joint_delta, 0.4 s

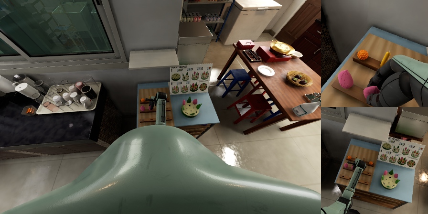R joints 6 15 79 17 -75 1, 614 40 66, -28 30 -91, 96 0 -30, 5, tips 19 43 149, 31 67 150, 8 68 150, -14 48 79. Torso joints 789. Camera 97 -6 952, 50 -4 -86, -8 -100 0

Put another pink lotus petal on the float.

R500499511499490503495t500505498i499499499m500498500r500501495
